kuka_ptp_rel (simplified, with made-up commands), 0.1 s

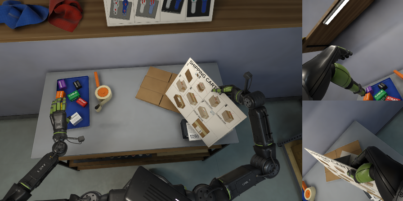R joints 76 72 -43 91 90 -81 95, 535 -378 361, 35 78 -52, 57 -61 -55, 0, tips 15 39 124, 21 51 126, 4 50 124, -12 49 122, -28 49 109. L joints 53 93 -68 125 -27 -40 113, 518 403 275, 82 7 -57, -57 -5 -82, 96, tips 15 12 123, 21 -106 124, 4 -106 125, -13 -107 122, -28 -104 102. Torso joints 457. Base. Camera 66 -8 1237, 44 -4 -90, -7 -100 1

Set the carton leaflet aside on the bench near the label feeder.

R: PTP_REL {A1 -0.66, A2 1.96, A3 0.14, A4 0.31, A5 -1.16, A6 0.45, A7 2.28}
R: GRIP(0.4)
